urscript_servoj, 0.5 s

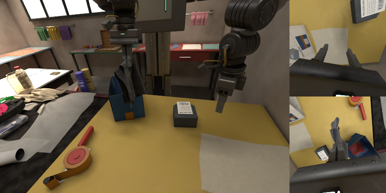R joints 114 2 -114 111 -65 6 26, 469 -43 1189, 16 -3 -99, -15 -99 0, 3. L joints 89 40 -109 97 -71 -2 33, 515 309 1051, -1 0 -100, -91 41 1, 60. Torso joints 944. Base. Camera 957 141 1366, -81 -22 -54, -20 98 -8
servoj([1.9936, 0.0410, -1.9899, 1.9450, -1.1260, 0.1099, 0.4494]) # right
rq_move(248) # right
servoj([1.5610, 0.6952, -1.9090, 1.7000, -1.2344, -0.0428, 0.5732]) # left
rq_move(116) # left
set_torso([0.944])
set_base([0.000, 0.000, 0.0000])

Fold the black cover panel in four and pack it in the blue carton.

servoj([2.0162, 0.1044, -2.0076, 2.0535, -1.0577, 0.0636, 0.1581]) # right
rq_move(253) # right
servoj([1.5619, 0.6952, -1.9089, 1.6999, -1.2354, -0.0420, 0.5731]) # left
set_base([0.000, 0.000, 0.0003])
